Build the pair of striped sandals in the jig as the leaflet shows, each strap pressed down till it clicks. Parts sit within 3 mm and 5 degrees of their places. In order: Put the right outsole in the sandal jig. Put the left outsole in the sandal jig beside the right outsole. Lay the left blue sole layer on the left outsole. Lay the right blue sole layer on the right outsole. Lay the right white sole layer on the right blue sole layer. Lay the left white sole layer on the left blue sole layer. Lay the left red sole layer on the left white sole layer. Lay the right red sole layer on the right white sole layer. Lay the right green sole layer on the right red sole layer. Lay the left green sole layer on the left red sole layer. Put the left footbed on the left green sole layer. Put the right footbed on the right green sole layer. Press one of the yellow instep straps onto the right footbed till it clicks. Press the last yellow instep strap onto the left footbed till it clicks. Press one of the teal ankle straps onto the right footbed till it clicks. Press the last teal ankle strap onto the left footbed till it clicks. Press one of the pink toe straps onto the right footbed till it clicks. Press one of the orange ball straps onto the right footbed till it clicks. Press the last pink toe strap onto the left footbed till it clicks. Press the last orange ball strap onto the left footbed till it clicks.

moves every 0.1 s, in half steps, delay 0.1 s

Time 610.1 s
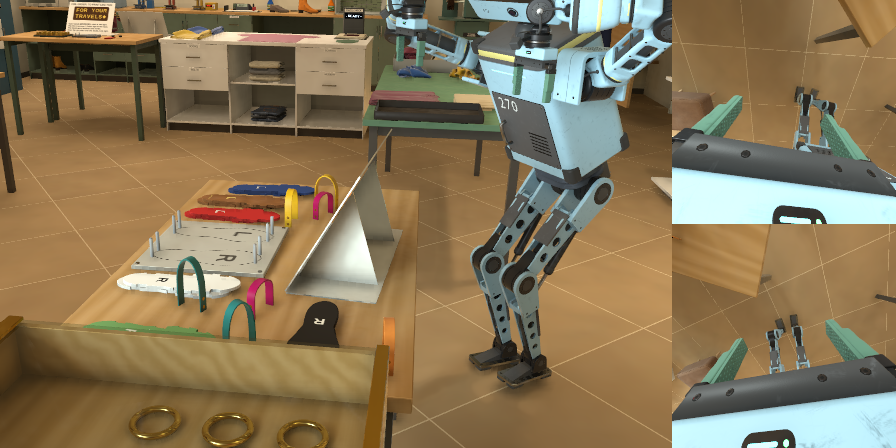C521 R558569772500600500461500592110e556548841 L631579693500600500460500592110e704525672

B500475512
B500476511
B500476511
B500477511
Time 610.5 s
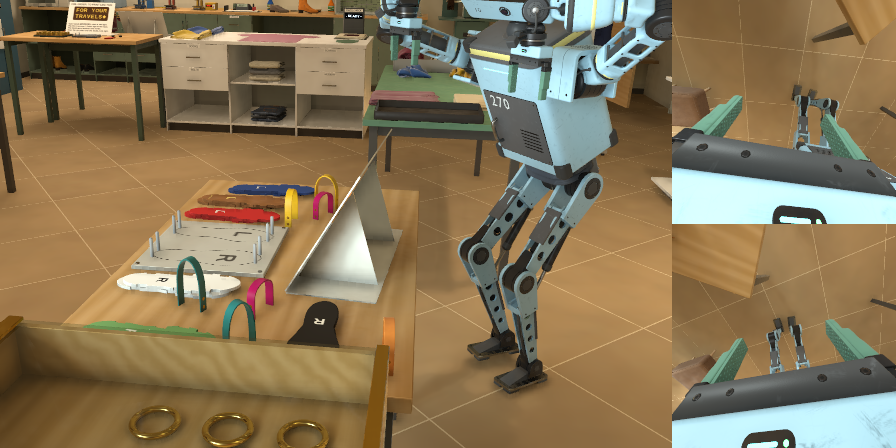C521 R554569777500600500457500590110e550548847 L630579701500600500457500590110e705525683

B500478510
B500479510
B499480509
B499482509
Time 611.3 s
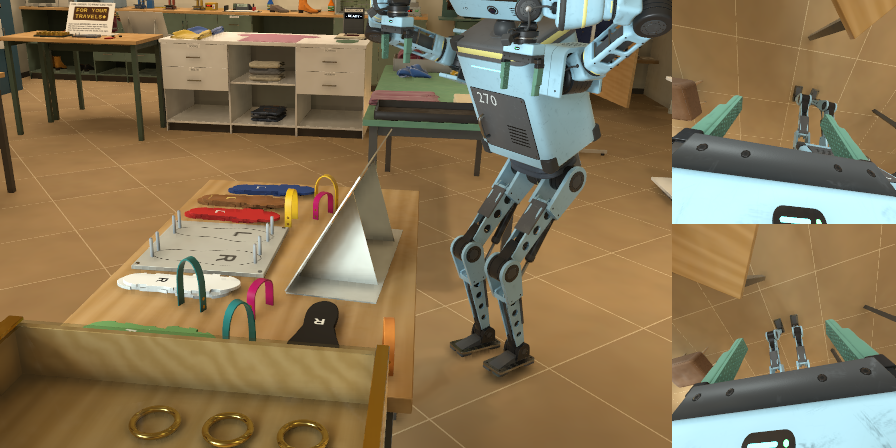C521 R549569787500600500452500588110e541548856 L629579715500600500452500588110e704525701

B500487507
B500488506
B500488505
B500489505
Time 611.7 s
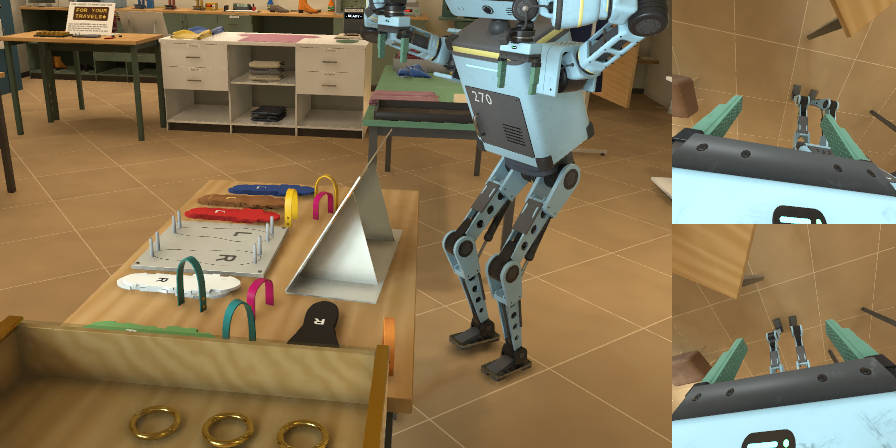C521 R547569790500600500450500587110e537548858 L628579720500600500450500587110e704525707

B500491504
B500492504
B500493503
B500494503
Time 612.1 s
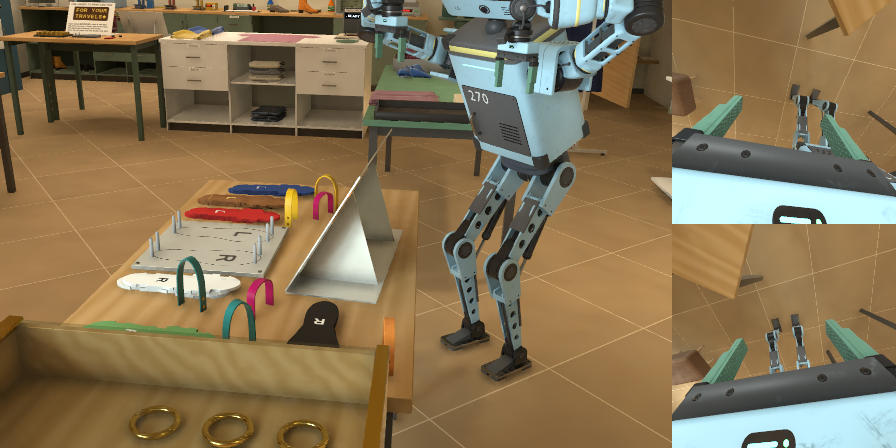C521 R545569792500600500449500586110e534548860 L627579723500600500449500586110e703524711

B500495502
B500496502
hold
B500499501
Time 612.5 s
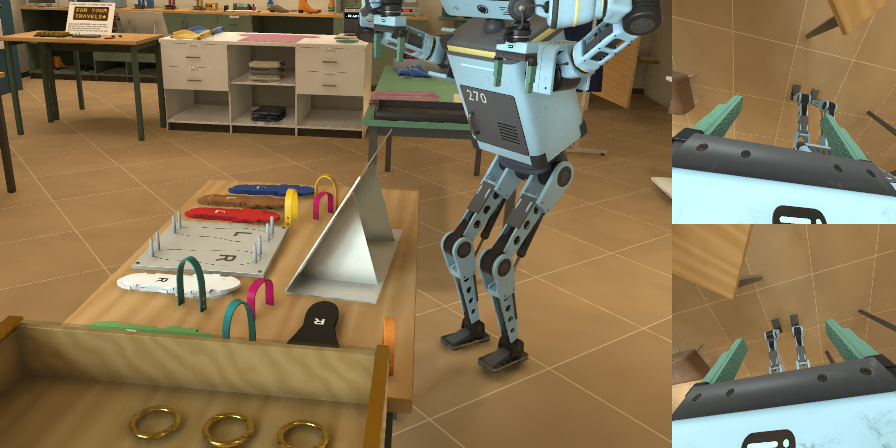C521 R544569793500600500449500586110e533548861 L627579725500600500448500586110e703524714

hold
B502498500
B506495499
B511492499
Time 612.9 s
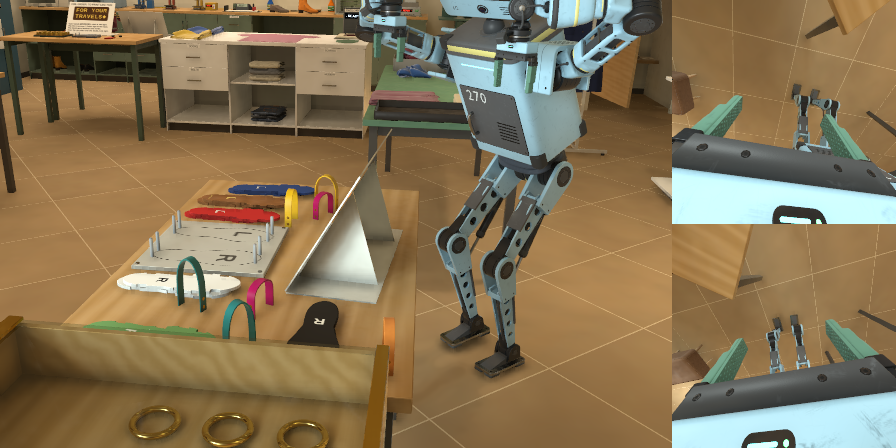C521 R544569793500600500448500586110e533548862 L627579725500600500448500586110e703525714

B516490499
B520487499
B523484499
B527482498
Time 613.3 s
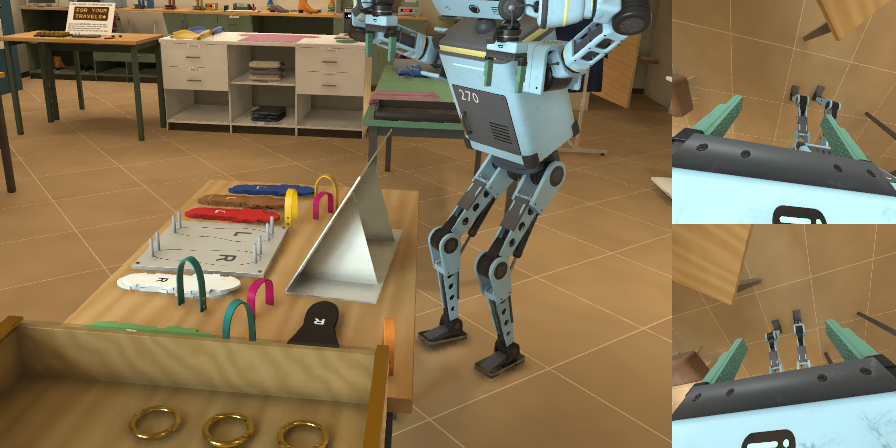C521 R536569794500600500449500586110e525548862 L619579725500600500449500586110e695525714

B531479498
B534477498
B537475498
B541473497
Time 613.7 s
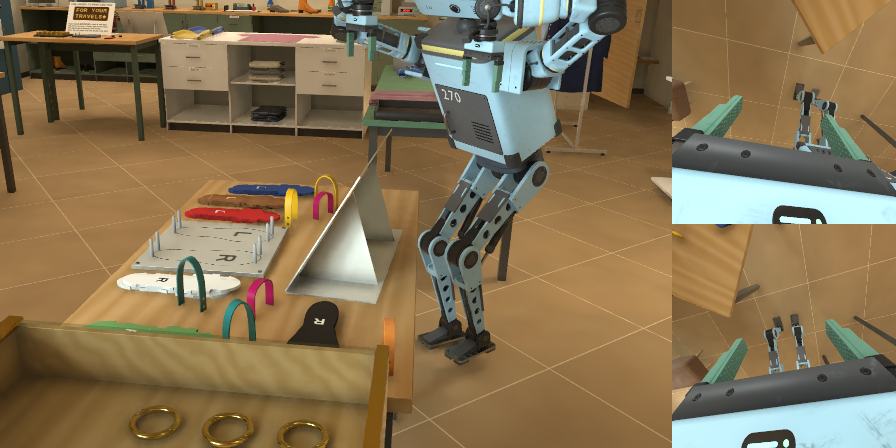C521 R520569795500600500449500586110e509548864 L602579726500600500449500586110e678525715

B543471497
B546469497
B549467497
B551466497
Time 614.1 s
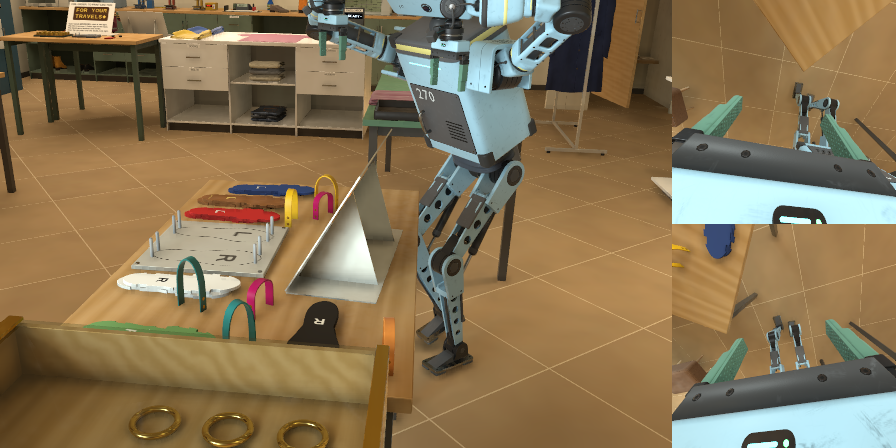C521 R497569797500600500450500587110e487548866 L579579728500600500450500586110e654525716

B553464497
B554463497
B556462496
B557462496
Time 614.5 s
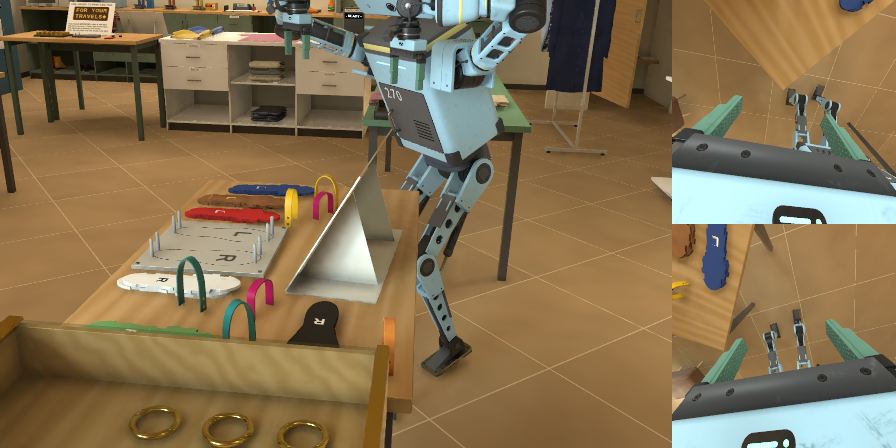C521 R468569800500600500451500587110e459548869 L550579730500600500451500587110e625525717

B558461496
B559460497
B559460497
B558461496
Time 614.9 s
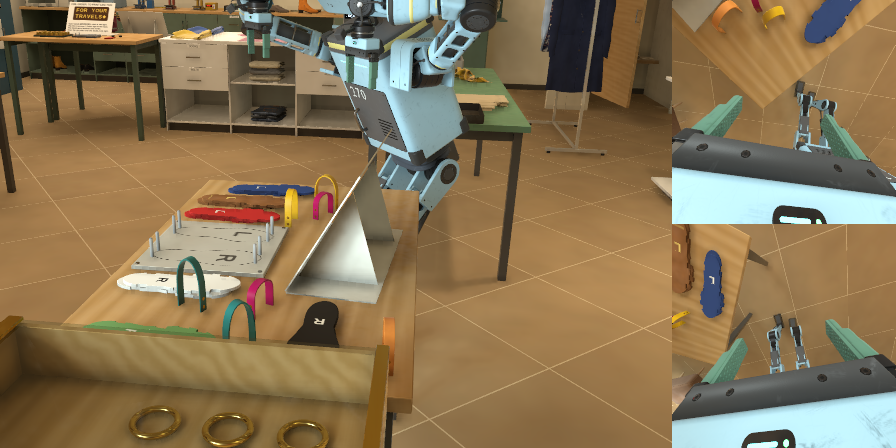C521 R437569804500600500452500588110e428548873 L518579733500600500452500587110e593525719

B558461496
B557461496
B556462497
B555463497
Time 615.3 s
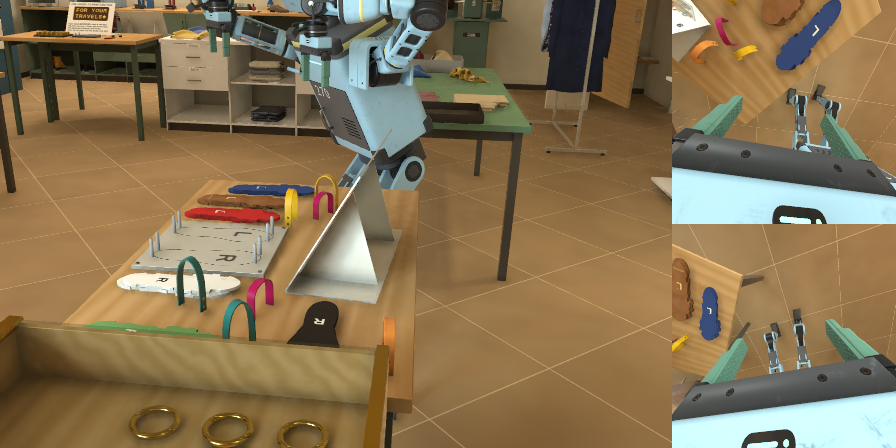C521 R406569808500600500453500588110e398548877 L485579736500600500453500588110e560524721

B554464497
B551465496
B550466496
B548468497
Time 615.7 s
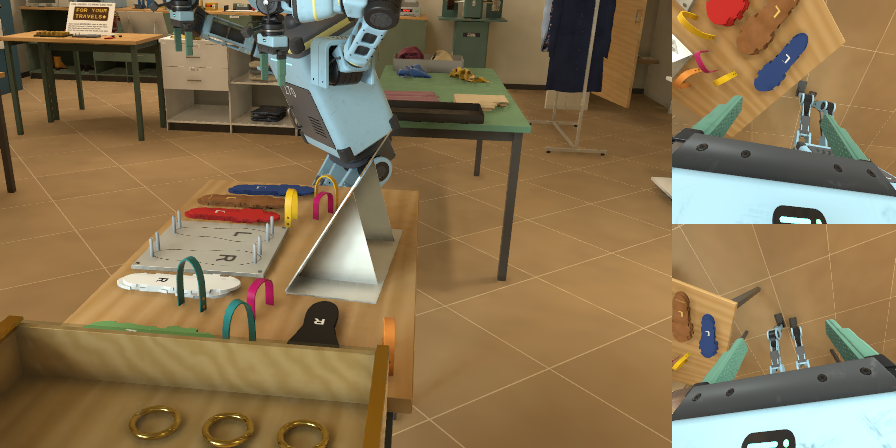C521 R376569812500600500454500589110e370548881 L455579739500600500453500589110e531524724

B545470498
B542472498
B538474497
B535476497
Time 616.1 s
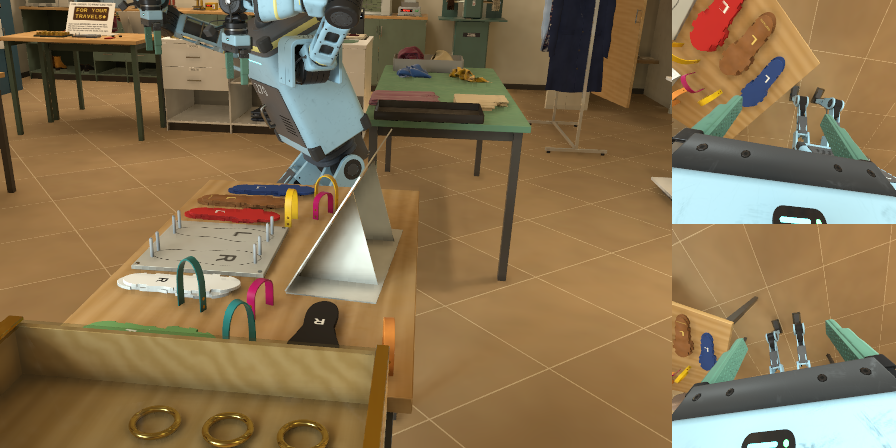C521 R352569815500600500454500589110e346548885 L430579742501600500454500589110e505524726

B532479498
B529481499
B525483499
B521486498
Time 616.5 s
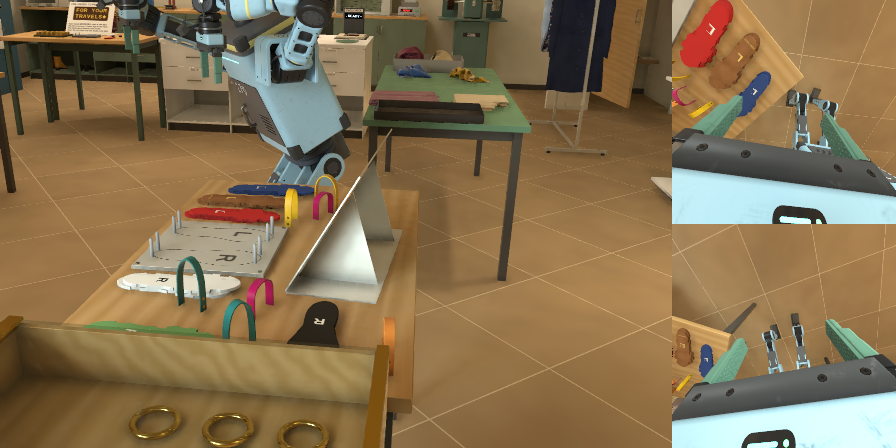C521 R335569818500600500455500589110e329548887 L412579744501600500455500589110e487524728

B517489498
B513491499
B508494500
B504497500
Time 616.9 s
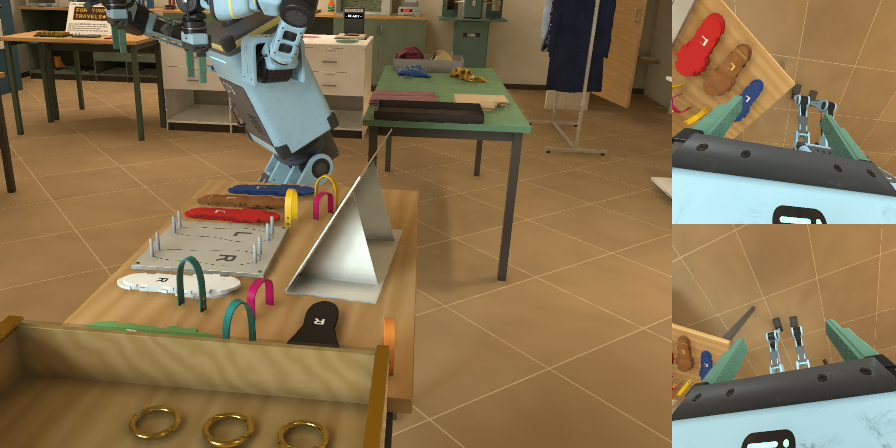C521 R325569820500600500455500590110e320548889 L403579745501600500455500589110e477524729

B502499501
B503498504
B506496508
B510494513
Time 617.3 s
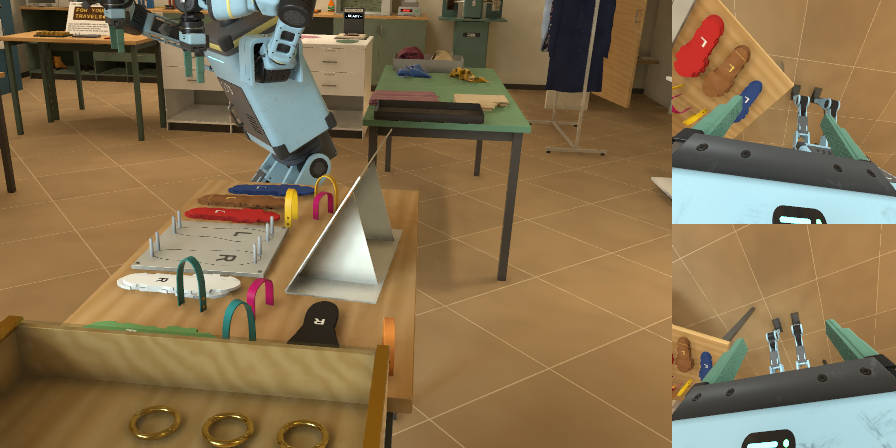C521 R324569820500600500455500589110e318548889 L402579746500600500455500589110e476524729

B514492518
B517490522
B519488526
B523487531
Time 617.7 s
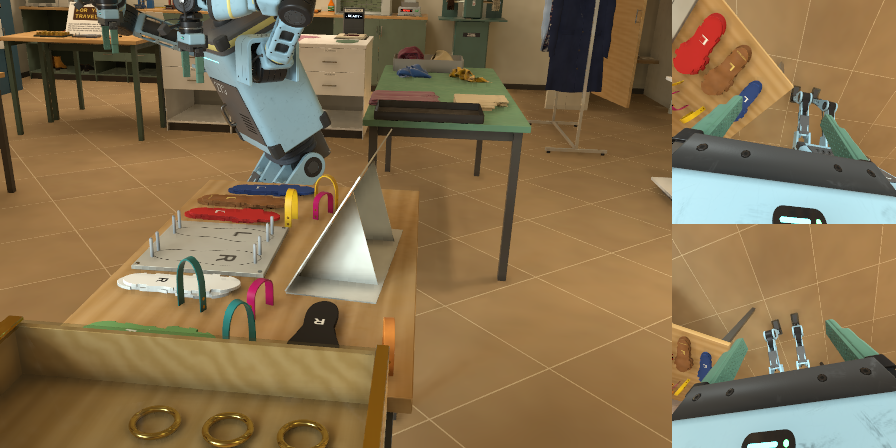C521 R319569814500600500450500587110e310548883 L401579744500600500450500587110e476525731

B526485535
B529483539
B532482542
B535480546
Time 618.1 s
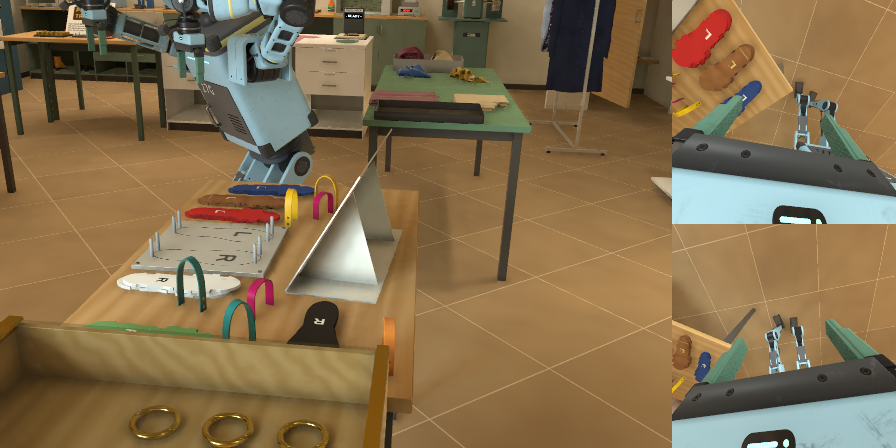C521 R311569802500600500442500581110e295548870 L400579741500600500441500581110e476525737

B538479550
B541477554
B543476557
B545475561
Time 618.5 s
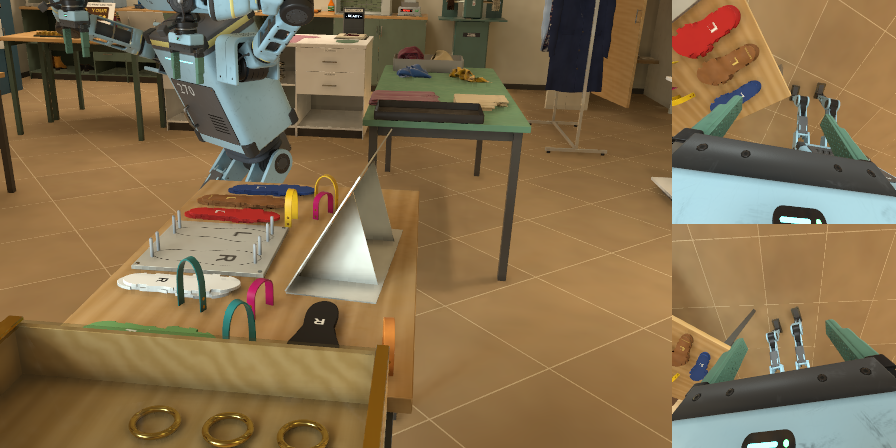C521 R302569784500600500430500571110e275548848 L398579737500600500430500571110e475525744

B548474564
B551472567
B553471568
B555471571
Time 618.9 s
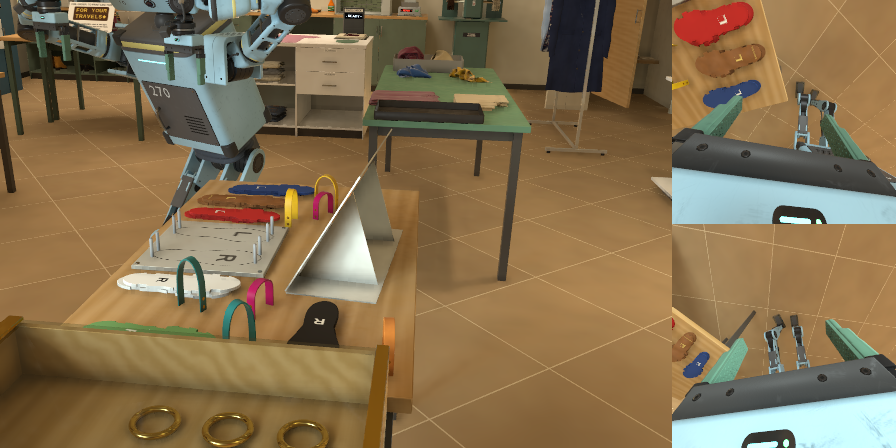C521 R294569759500600500417500556110e255548816 L398579732500600500417500556110e471525753

B556470574
B558469577
B559469578
B561468580
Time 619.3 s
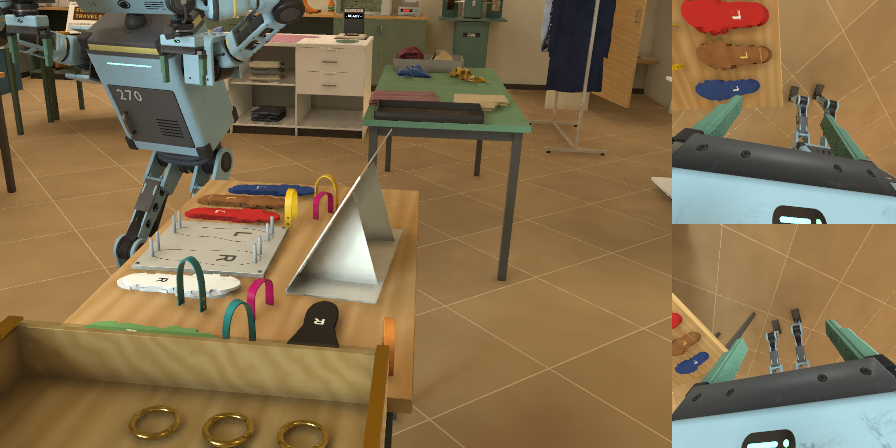C521 R291569728500600500407500536110e241548775 L399579725500600500407500536110e465525762

B563467582
B564466583
B565466584
B566466586
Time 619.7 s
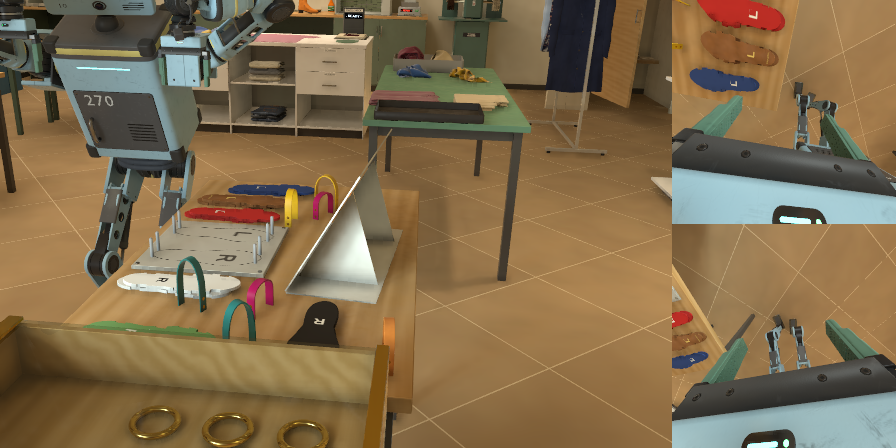C521 R296569694500600500401500512110e236548728 L401579718500600500401500512110e457525771

B566466587
B566466586
B566466585
B565466585
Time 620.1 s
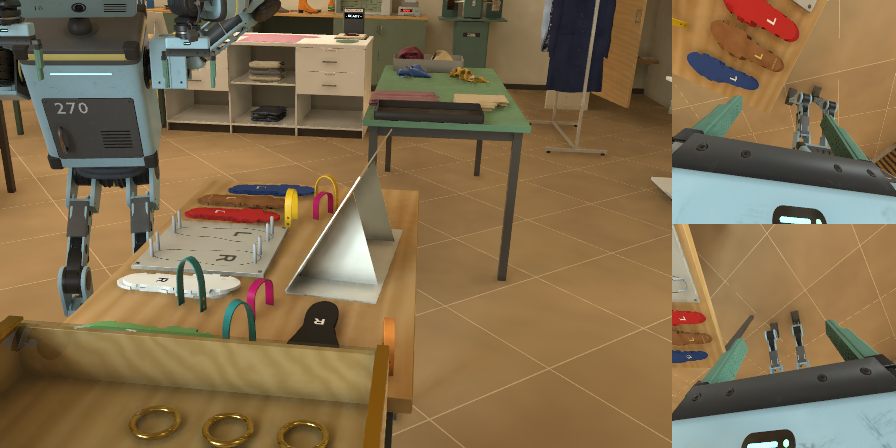C521 R311569661500600500401500486110e243548677 L406579711500600500401500485110e445525777

B565466586
B565466585
B564466584
B564466584
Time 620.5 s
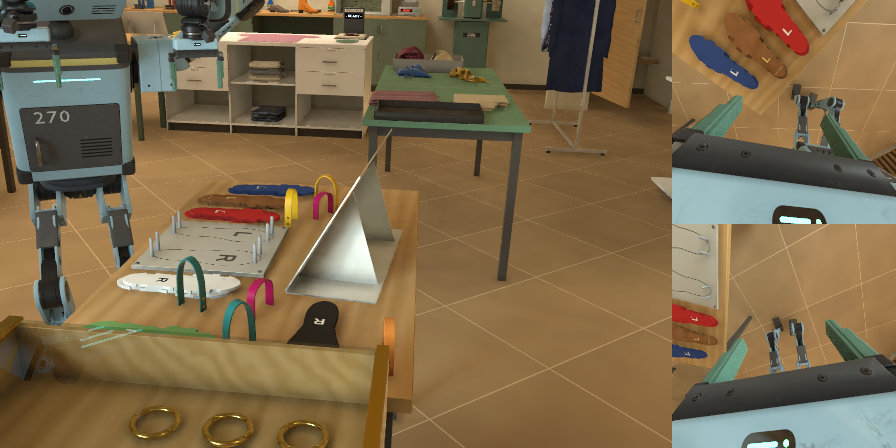C521 R333569633500600500408500461110e264548631 L411579706500600500408500460110e433525780

B564467583
B562468580
B561468579
B559468578
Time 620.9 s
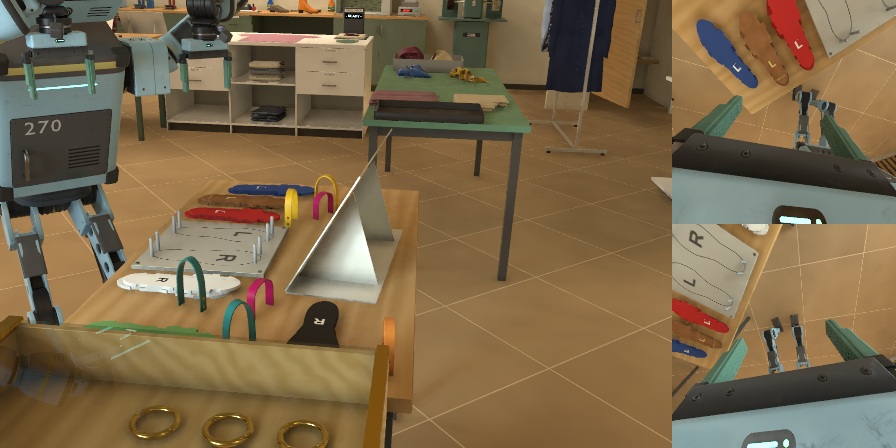C521 R361569612500600501421500439110e294548593 L418579703500600500421500438110e421525780

B557469576
B555471572
B553471570
B551472567
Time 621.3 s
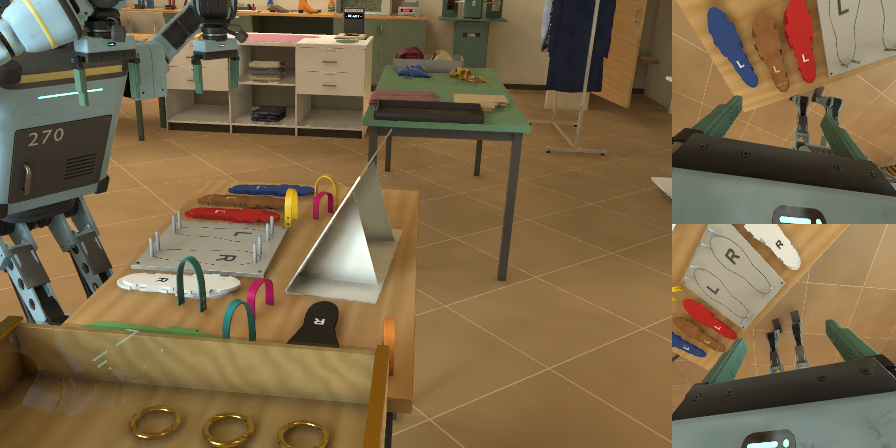C521 R390569600500600501437500422110e330548566 L425579701500600500438500422110e409525777

B549474564
B547475562
B544475559
B541476555
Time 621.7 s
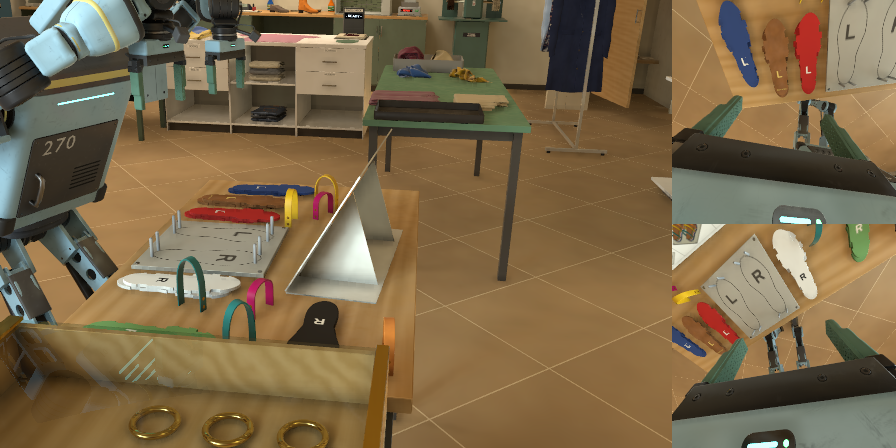C521 R417569595500600500454500411110e365548550 L431579702500600500454500411110e401525772

B539478551
B536480548
B533481545
B530483541
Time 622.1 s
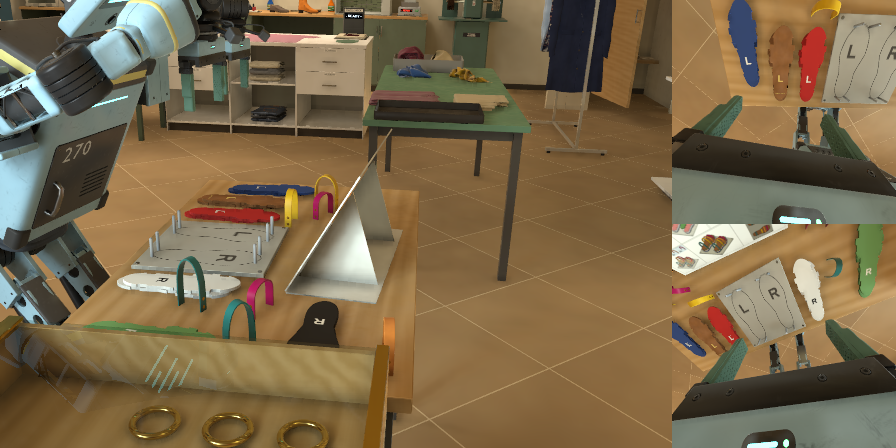C521 R439569595500600500469500405110e394548542 L436579703500600500469500405110e395525767

B527485536
B524486532
B520487527
B517489523
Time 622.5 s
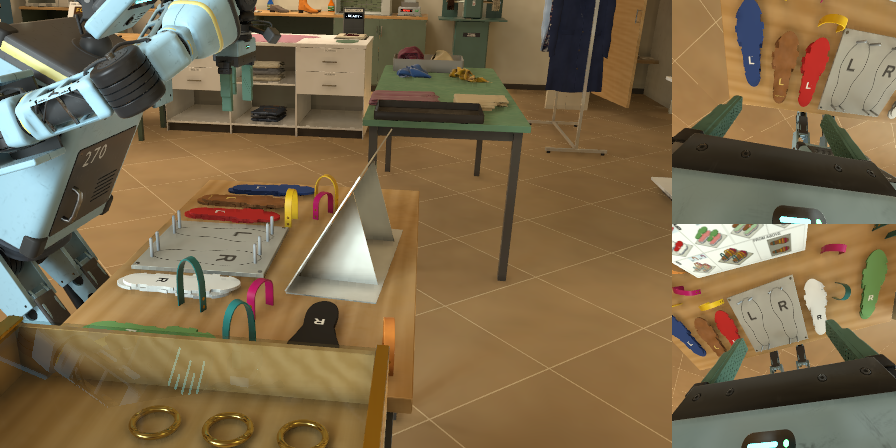C521 R455569598500600500480500402110e416548540 L439579704500600500480500402110e391525764

B514492519
B511494515
B508495511
B505497506
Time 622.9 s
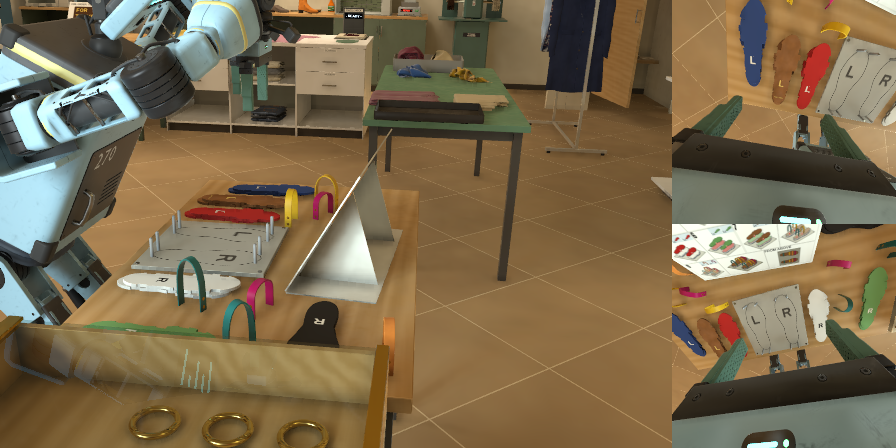C521 R463569600500600500486500401110e428548540 L441579705500600500486500401110e389525761

hold
hold
hold
hold
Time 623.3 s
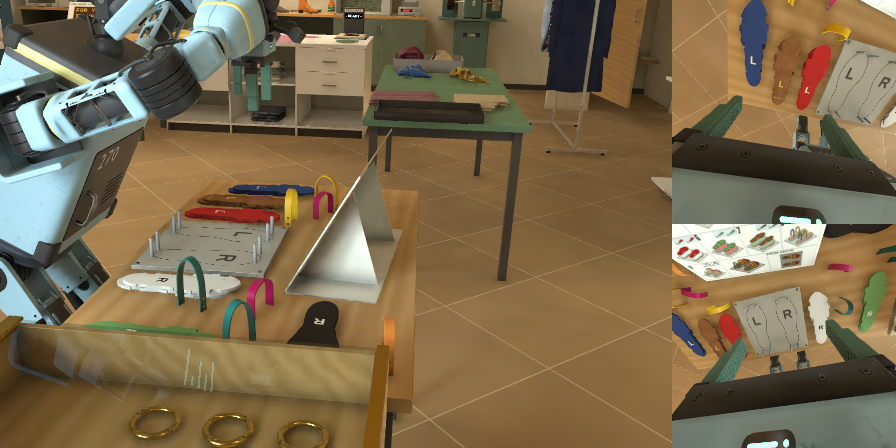C521 R464569600500600500487500401110e430548539 L441579705500600500487500401110e389524761

hold
R503504494500504500466 L497500506500496500500
R506512485498510500500e491490487 L490500519500488502500
R514530464496522500500e478484468 L477498545502474504500
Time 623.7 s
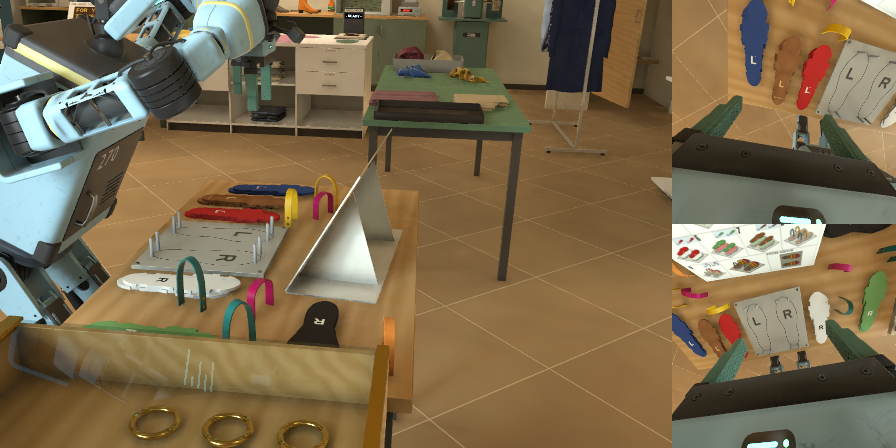C521 R464569599500600500486500401106e430548539 L441579705500600500489500401110e388525761

R522546443496536500500e467478453 L465498570503458506500
R527556431498542498500e465478452 L460500581503452506500
R528556427498544498500e467490451 L463504583503454506500e461580547
R530560422500546498500e475512452 L470510578501460506500e464580540
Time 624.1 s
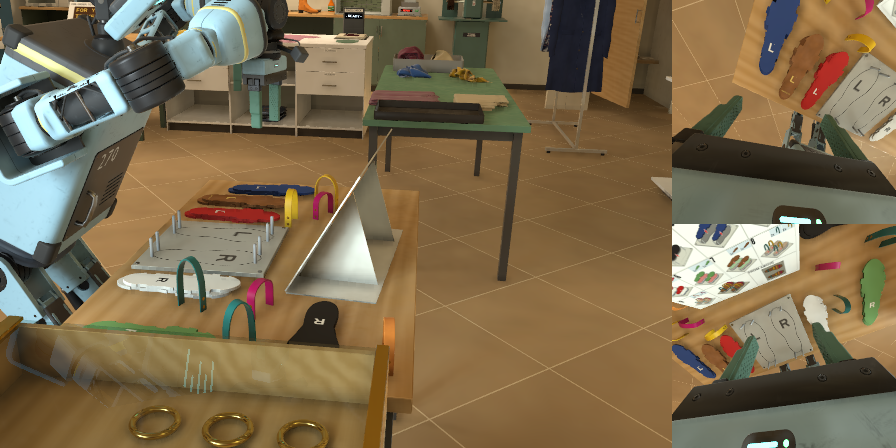C521 R469579589500600497463497407076e424544530 L434579719496600501516501401110e380535769

R533568416502548498500e478532450 L481518566494470505500e452548521
R534574408504550498500e478542448 L497530551488486499500e447524508
R536574404506552497500e476544450 L523548528479508490500e465534510
R536574406508552497500e479542458 L548568499472528483500
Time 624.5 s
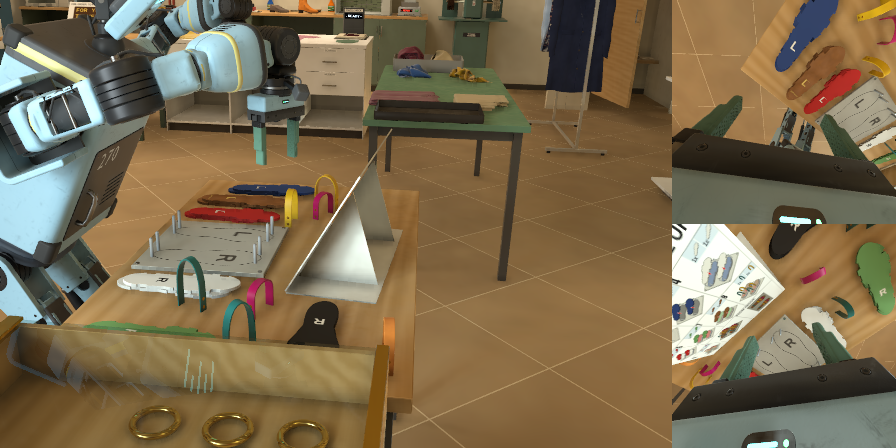C521 R475593570500600498432499427076e418549520 L431583733494600494536496407110e370547775

R540576407508554499500 L569580468473546477500
R544578407506556499500 L579586447481552476500
R546580406502558500500 L577586433494548481500
R545578413500558502500 L567582430507536487500
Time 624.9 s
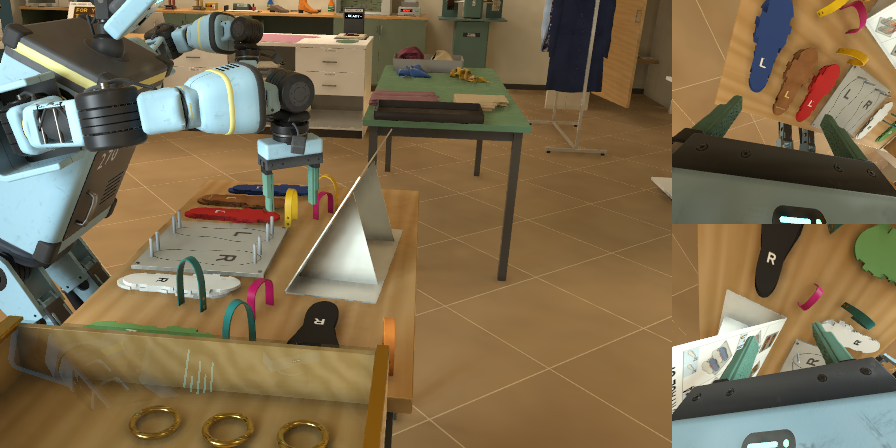C521 R484610549501600503408502460076e414559512 L444600727504597475505475403110e375559778

R544580425498554502500 L553574436518522496500e623618483
R541582435496550500500 L542568443526510503500e625604462
R533588452496538500500 L533554452529500505500e608576454
R523588469496524500500 L520540464527496507500e586554454
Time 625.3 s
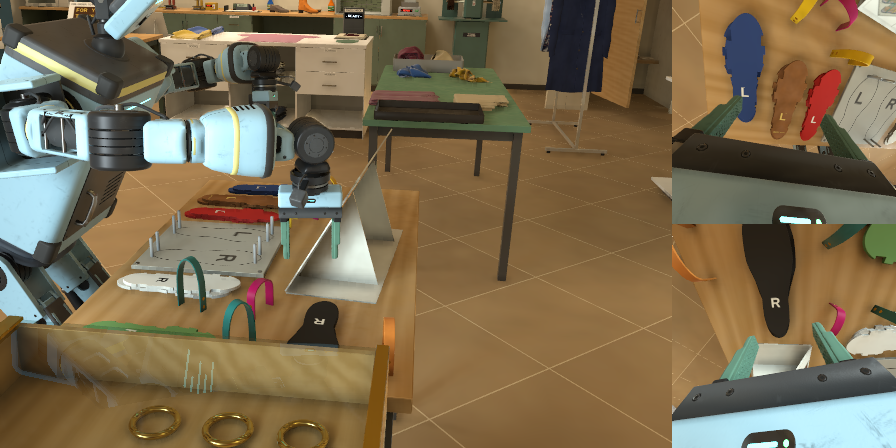C521 R493628532500600502400500501076e417567513 L456616713503599485485486402110e402582774

R511562487 L510524481519496504500
R504532498498504498500 L503510494508498501500
R500512504
R500506504 L500502500
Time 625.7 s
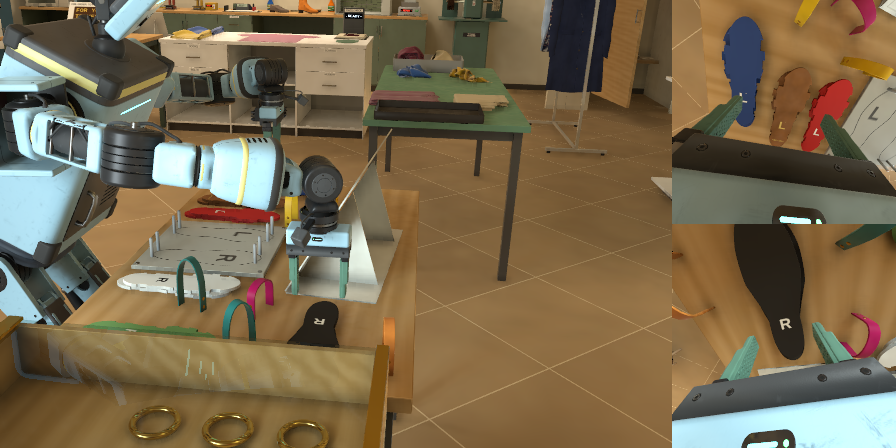C521 R496642527500600500401500513076e420574516 L460622708501600500488500401110e414589767

L500502498
R500502500
hold
hold
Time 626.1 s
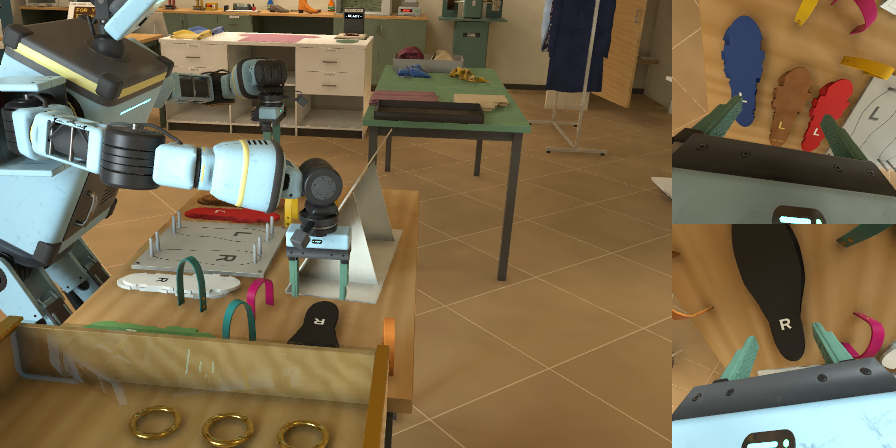C521 R496643527500600500401500513076e420574516 L459622708501600500488500401110e414590767

hold
R500506498
R500514496502498502500
R500530496
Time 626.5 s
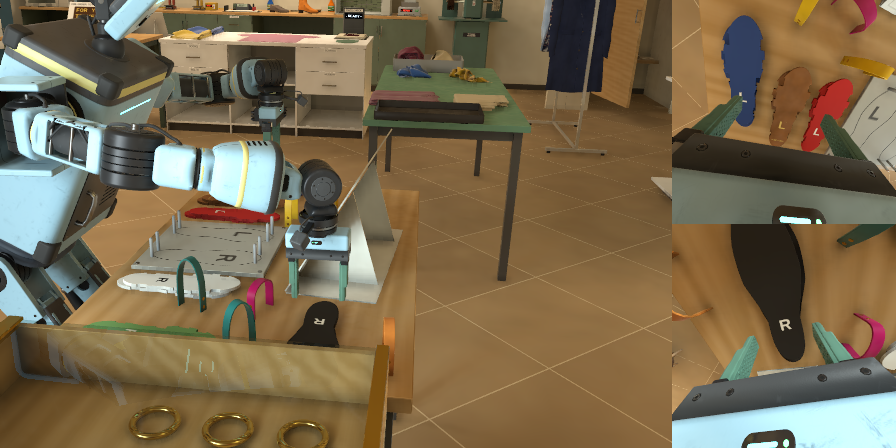C521 R496644527500600500401500513076e420575516 L459622708501600499488499401110e414590767

R500546500
R500556500
R500552500
R500536500
